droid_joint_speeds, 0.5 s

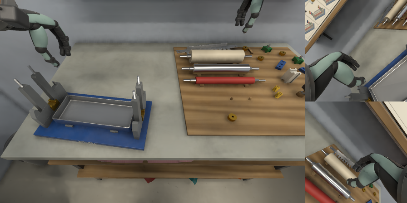R joints 117 72 -80 80 110 -83 60, 681 -274 205, 0 0 -100, 100 0 0, 31, tips 13 18 105, 18 61 106, 3 61 105. L joints 121 89 -75 121 114 -90 83, 522 217 202, 0 0 -100, -99 11 0, 30, tips 12 -18 104, 18 -61 105, 4 -61 105. Torso joints 122. Base. Head 0 34. Camera 236 0 396, 62 0 -79, 0 -100 0

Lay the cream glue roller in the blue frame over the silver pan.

[-0.16, -0.19, 0.01, -0.29, -0.13, 0.19, -0.18, 0.21, 0.001, -0.038, -0.001, 0.000, 0.038, -0.001, 0.000, 0.038, 0.000, 0.00, 0.00, 0.00, 0.00, 0.00, 0.00, 0.00, 0.62, 0.000, 0.000, 0.000, 0.000, 0.000, 0.000, 0.000, 0.000, 0.000, 0.000, 0.000, 0.000, 0.000, 0.00, 0.00]
